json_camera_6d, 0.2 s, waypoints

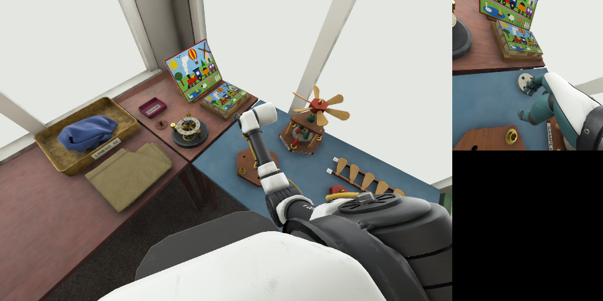R 119 -106 831, 1 55 84, -5 -83 55, 40, tips 15 19 124, 23 74 125, 6 74 125, -10 40 67, -21 39 60. Base. Camera 732, -1 -55 -83
{"arm": {"position": [0.119, -0.106, 0.831], "rotation": [-0.999, 0.045, -0.022, -0.050, -0.834, 0.550], "gripper": 0.040, "thumb": [0.015, 0.019, 0.124], "index": [0.023, 0.074, 0.125], "middle": [0.006, 0.074, 0.125], "ring": [-0.010, 0.040, 0.067], "little": [-0.021, 0.039, 0.060]}, "base": [0.000, 0.000, 0.000]}

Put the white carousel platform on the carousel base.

{"arm": {"position": [0.114, -0.108, 0.832], "rotation": [-0.999, 0.047, -0.019, -0.050, -0.833, 0.551], "gripper": 0.040, "thumb": [0.015, 0.019, 0.125], "index": [0.023, 0.074, 0.125], "middle": [0.006, 0.074, 0.125], "ring": [-0.010, 0.040, 0.067], "little": [-0.021, 0.039, 0.060]}, "base": [0.035, 0.037, -0.028]}
